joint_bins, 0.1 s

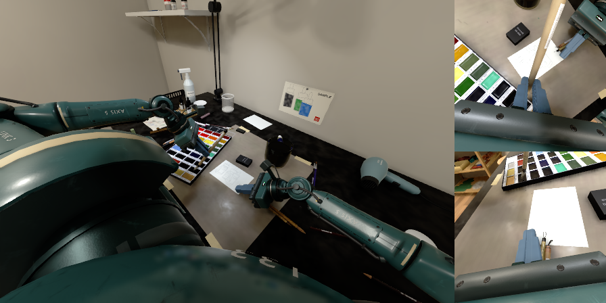R joints 68 -3 -98 74 -63 33 -58, 342 258 16, -27 80 -54, 95 32 0, 0. L joints 84 114 -92 124 -71 56 -41, 320 411 111, 40 -37 -84, -68 -73 0, 10. Torso joints 292. Base. Head 46 41. Camera 87 60 477, 52 54 -66, 72 -70 0

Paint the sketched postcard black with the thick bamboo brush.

128 128 128 128 128 128 128 0 128 129 131 128 129 131 129 0 128 128 128 128 128 128
